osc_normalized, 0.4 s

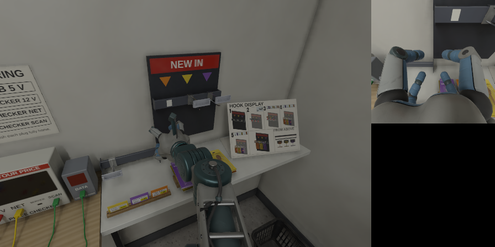R 539 248 253, 86 39 -31, 9 -73 -67, 63, tips 0 -41 157, 41 0 157, 0 42 157, -41 0 158. Base. Camera 31 164 608, 87 1 -50, 1 -100 0

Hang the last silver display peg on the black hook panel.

[-0.180, 0.472, -0.298, -0.032, 0.072, 0.005, 0.21, 0.000, 0.000, 0.000, 0.000, 0.000, 0.000, 0.000, 0.000, 0.000, 0.000, 0.000, 0.000, 0.000, 0.000, 0.000]
